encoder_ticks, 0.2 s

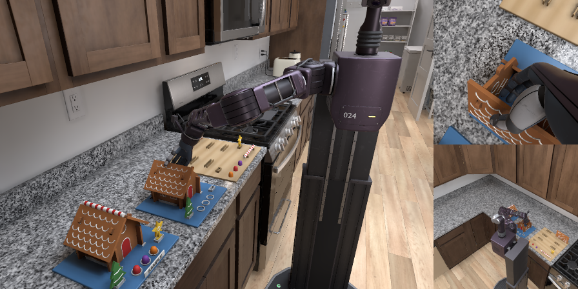R joints 86 30 118 108 -47 -58 42, 196 -619 1049, 65 -52 -56, -68 -8 -73, 28, tips 12 18 105, 17 60 105, 3 58 105, -11 57 103, -24 58 92. Torso joints 844. Base. Camera 1054 -219 1544, -88 -23 -41, -24 97 -1
3023,2390,3387,3281,1508,1384,2526,28,12,18,105,17,60,105,3,58,105,-11,57,103,-24,58,92,844,0,0,2048

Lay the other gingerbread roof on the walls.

3023,2390,3387,3282,1508,1384,2526,28,12,18,105,18,60,105,3,60,105,-11,60,102,-24,62,92,844,0,0,2048
